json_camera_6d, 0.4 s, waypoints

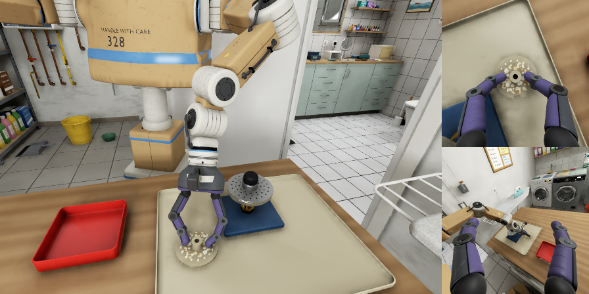R -329 -357 408, 79 47 -39, -61 60 -51, 126, tips 0 -74 146, 0 74 147. L -47 183 439, -7 100 -1, -100 -7 6, 31, tips 0 23 146, 0 -24 147. Base. Camera 398, 3 -88 -47
{"right": {"position": [-0.329, -0.357, 0.408], "rotation": [0.004, -0.642, -0.767, -0.614, 0.604, -0.509], "gripper": 0.126, "thumb": [0.000, -0.074, 0.146], "index": [0.000, 0.074, 0.147]}, "left": {"position": [-0.047, 0.183, 0.439], "rotation": [-0.064, -0.017, -0.998, -0.995, -0.071, 0.065], "gripper": 0.031, "thumb": [0.000, 0.023, 0.146], "index": [0.000, -0.024, 0.147]}, "base": [0.000, 0.000, 0.000]}

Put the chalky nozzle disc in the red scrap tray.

{"right": {"position": [-0.329, -0.357, 0.408], "rotation": [0.004, -0.643, -0.766, -0.614, 0.603, -0.509], "gripper": 0.126, "thumb": [0.000, -0.074, 0.146], "index": [0.000, 0.074, 0.147]}, "left": {"position": [-0.047, 0.184, 0.440], "rotation": [-0.064, -0.019, -0.998, -0.995, -0.071, 0.065], "gripper": 0.015, "thumb": [0.000, 0.015, 0.146], "index": [0.000, -0.015, 0.147]}, "base": [0.000, 0.000, 0.000]}
